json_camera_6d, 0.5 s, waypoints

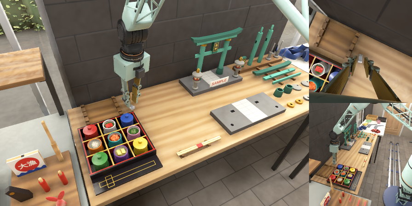R -107 -15 952, -9 69 72, 73 -44 52, 30. Base. Camera 1468, 1 -75 -66
{"arm": {"position": [-0.107, -0.015, 0.952], "rotation": [-0.679, -0.571, 0.461, 0.728, -0.444, 0.522], "gripper": 0.030}, "base": [0.000, 0.000, 0.000]}

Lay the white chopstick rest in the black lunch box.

{"arm": {"position": [-0.111, -0.021, 0.953], "rotation": [-0.686, -0.486, 0.542, 0.728, -0.446, 0.521], "gripper": 0.030}, "base": [0.000, 0.000, 0.000]}
